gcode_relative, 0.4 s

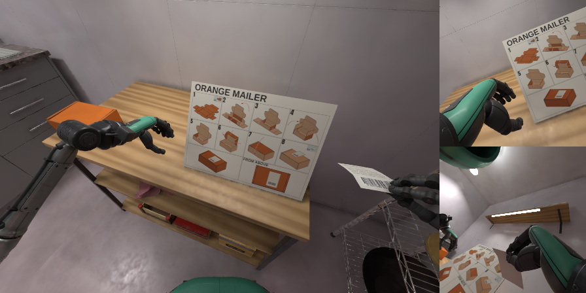R 292 -333 1006, 71 66 -24, 18 16 97, 0, tips 15 39 124, 21 51 126, 3 50 125, -13 48 122, -27 49 109. L 512 169 912, 15 -38 -91, -93 25 -26, 45, tips 15 -16 124, 21 -76 125, 4 -77 125, -13 -77 122, -27 -79 109. Base. Head 0 39. Camera 143 -3 1286, 68 0 -73, 0 -100 0

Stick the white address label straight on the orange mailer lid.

T1 G91 G1 X0.6 Y-0.4 Z0.0 A0.0 B0.0 C0.0 S0.3
T1 M100 (index) -0.2 -1.4 -1.1
T2 G91 G1 X0.0 Y0.0 Z0.0 A0.0 B0.0 C0.0 S45.3
M100 (base) 6.6 52.3 -1.3
